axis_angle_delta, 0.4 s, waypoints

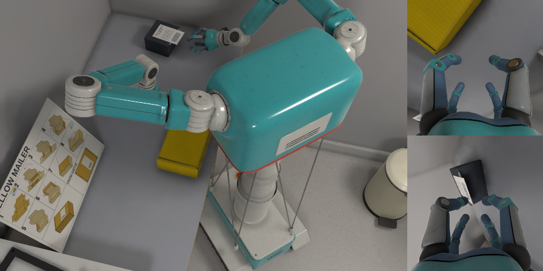R 545 8 894, 68 56 -47, -73 54 -42, 38, tips 0 -26 123, 25 0 123, 0 25 123, -25 0 123. L 323 310 928, 0 -1 -100, -70 71 -1, 67, tips 0 40 123, 40 0 123, 0 -40 123, -40 0 123. Base. Camera -578 630 2283, 44 -27 -86, -50 -87 2

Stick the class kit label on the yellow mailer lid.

right position: 3.1 -0.3 0.3; rotation: -0.15 -0.55 0.82 28.1; gripper: 3.7; thumb: 0.0 0.0 0.0; index: 0.0 0.0 0.0; middle: 0.0 0.0 0.0; ring: 0.0 0.0 0.0
left position: 0.0 0.0 0.0; gripper: 6.7; thumb: 0.0 0.0 0.0; index: 0.0 0.0 0.0; middle: 0.0 0.0 0.0; ring: 0.0 0.0 0.0
base: 0.0 0.0 0.0
